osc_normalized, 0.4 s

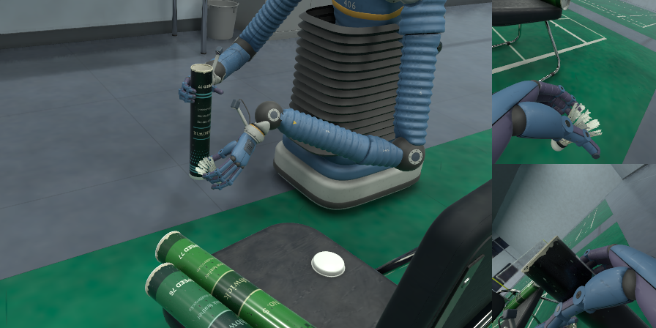R 690 -11 498, 17 99 1, 99 -17 1, 72, tips 14 -4 143, 23 83 142, 6 84 143, -11 87 138. L 777 175 346, 61 -50 -61, -46 -85 24, 55, tips 17 -10 144, 25 -83 143, 7 -77 144, -11 -103 137. Camera 1385 1251 1080, -49 -71 -50, -84 53 7

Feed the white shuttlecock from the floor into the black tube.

[0.000, 0.000, 0.000, 0.000, 0.000, 0.000, 0.01, 0.000, 0.000, 0.000, 0.000, 0.000, 0.000, 0.000, 0.000, 0.000, 0.000, 0.000, 0.000, -0.164, -0.270, 0.585, -0.140, -0.255, -0.225, 0.29, 0.000, 0.000, 0.000, 0.000, 0.000, 0.000, 0.000, 0.000, 0.000, 0.000, 0.000, 0.000]
